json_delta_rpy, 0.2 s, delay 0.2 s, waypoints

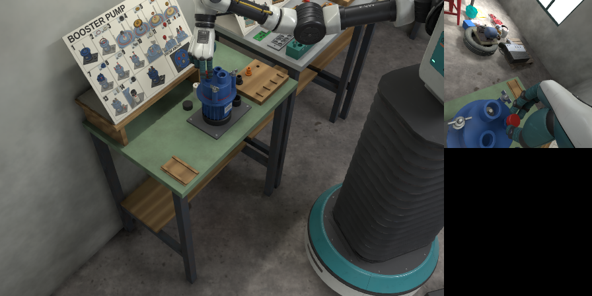R 627 -353 999, 0 0 -100, 47 88 0, 16, tips 16 29 125, 24 60 125, 6 61 125, -10 43 56, -22 42 51. Base. Camera 933 649 1898, -21 -60 -77, -94 33 0

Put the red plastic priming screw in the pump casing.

{"arm": {"position": {"x": 0.3, "y": 0.6, "z": -0.3}, "rotation": {"roll": 0.1, "pitch": 0.1, "yaw": -4.0}, "grip": 0.02, "thumb": {"thumb_x": 0.6, "thumb_y": 12.1, "thumb_z": -3.0}, "index": {"index_x": -1.3, "index_y": -6.0, "index_z": -1.8}, "middle": {"middle_x": -0.1, "middle_y": -3.1, "middle_z": -1.1}, "ring": {"ring_x": -0.4, "ring_y": -0.5, "ring_z": -0.1}, "little": {"little_x": 0.7, "little_y": -0.8, "little_z": 0.5}}}
